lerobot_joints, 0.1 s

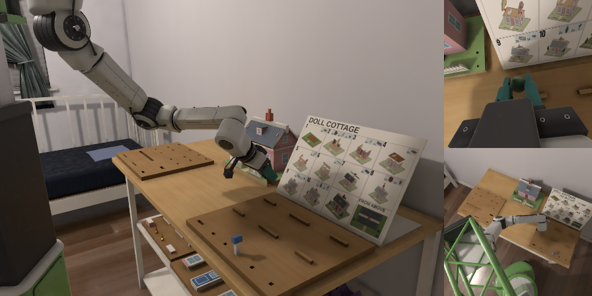R joints 32 42 84 92 -3 -75 -65, 420 -573 898, 37 -57 -73, -84 -54 0, 26. Torso joints 573. Base. Camera -625 -454 1314, 96 3 -29, 2 -100 -3
{"j1.pos": 32.3, "j2.pos": 41.7, "j3.pos": 84.0, "j4.pos": 91.7, "j5.pos": -3.1, "j6.pos": -75.3, "j7.pos": -65.2, "grip.pos": 28, "t1.pos": 573.2, "forward.pos": 0.0, "left.pos": 0.0, "turn_left.pos": 0.0}

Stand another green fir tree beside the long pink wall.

{"j1.pos": 27.6, "j2.pos": 44.0, "j3.pos": 84.2, "j4.pos": 88.6, "j5.pos": -7.0, "j6.pos": -69.5, "j7.pos": -61.2, "grip.pos": 0, "t1.pos": 573.3, "forward.pos": 0.0, "left.pos": 0.0, "turn_left.pos": 0.0}
